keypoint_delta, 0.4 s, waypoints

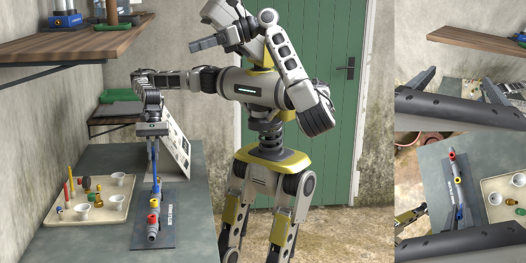R -169 546 1372, 1 92 -39, -100 0 -3, 12. L -14 148 1177, -96 28 -3, -2 5 100, 110. Base. Camera 1529, -1 32 95, 100 3 0

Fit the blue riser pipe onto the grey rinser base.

R500507500489501499512501501 L500500500 B500500500
